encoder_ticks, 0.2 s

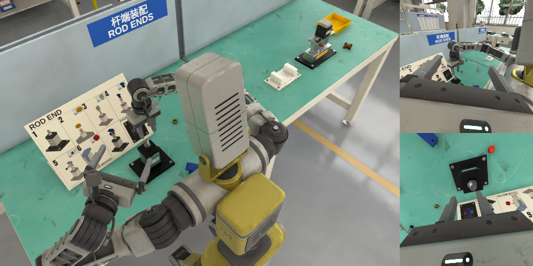R joints 98 11 -82 86 -83 100 -104, 430 10 191, 0 0 -100, 1 100 0, 45. L joints 54 58 47 143 -54 86 25, 185 204 457, 60 -80 -7, -79 -58 -20, 110. Torso joints 352. Base. Camera -299 364 1100, 50 -41 -76, -66 -75 -2
3163,2175,1111,3028,1106,3181,870,45,2667,2713,2584,3678,1437,3032,2335,110,352,0,0,2048

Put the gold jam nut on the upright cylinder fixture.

3142,2243,1101,3034,1084,3172,793,46,2667,2713,2583,3678,1436,3031,2335,110,352,0,0,2048
